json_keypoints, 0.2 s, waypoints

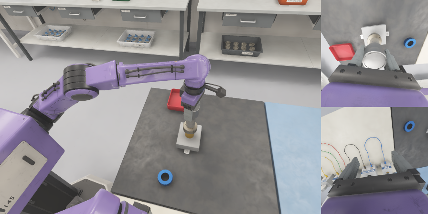R 585 -29 308, 0 0 -100, 0 100 0, 94. L 599 416 198, 0 0 -100, -20 -98 0, 53. Base. Camera 668 -23 756, -26 59 -76, 94 33 -7
{"right": {"points": [584.9, -29.4, 427.8, 585.1, -86.2, 307.7, 585.1, 27.8, 307.9]}, "left": {"points": [599.3, 416.3, 318.4, 591.9, 380.5, 198.4, 606.6, 452.1, 198.4]}, "base": [0.0, 0.0, 0.000]}

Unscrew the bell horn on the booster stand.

{"right": {"points": [586.4, -27.9, 426.9, 586.5, -84.8, 306.9, 586.5, 29.2, 306.9]}, "left": {"points": [601.5, 418.8, 318.1, 593.2, 376.6, 198.1, 609.7, 461.0, 198.1]}}
